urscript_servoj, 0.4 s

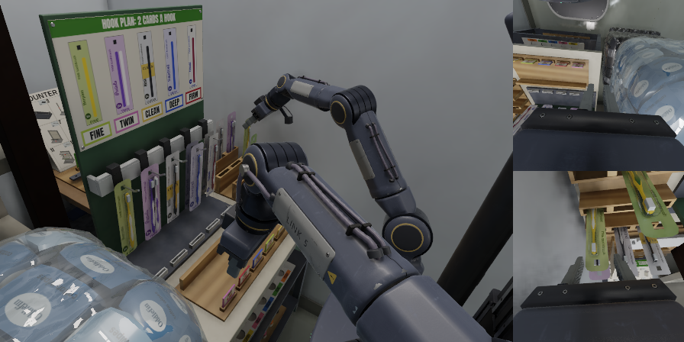R joints -3 40 -48 56 40 51 -47, 676 -458 225, 64 -1 -77, 0 100 -1, 56. L joints -49 -13 -16 111 -27 82 35, 314 190 283, 21 0 -98, 0 100 0, 17. Torso joints 388. Base. Camera 124 518 721, 39 -75 -54, -86 -50 8
servoj([-0.0452, 0.7065, -0.8335, 0.9844, 0.6970, 0.8857, -0.8205]) # right
rq_move(124) # right
servoj([-0.8471, -0.2259, -0.2754, 1.9454, -0.4713, 1.4396, 0.6126]) # left
rq_move(216) # left
set_torso([0.388])
set_base([0.000, 0.000, 0.0000])

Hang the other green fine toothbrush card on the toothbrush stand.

servoj([-0.0318, 0.7555, -0.8447, 0.9588, 0.7421, 0.8680, -0.8368]) # right
servoj([-0.8476, -0.2269, -0.2743, 1.9448, -0.4713, 1.4416, 0.6133]) # left
